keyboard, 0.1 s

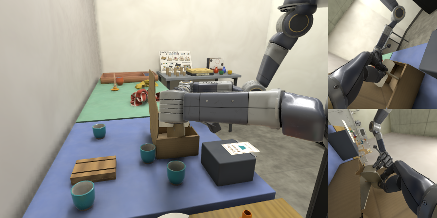R 37 252 696, -52 53 -67, 25 -66 -71, 0, tips 15 38 124, 21 50 125, 7 53 125, -10 43 56, -22 41 51. L 54 248 617, -15 79 59, -44 49 -76, 0, tips 15 -45 122, 24 -52 126, 6 -47 123, -11 -43 56, -22 -42 51. Base. Camera 374, 0 32 95, 100 1 0

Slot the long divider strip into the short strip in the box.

R> f2 s1
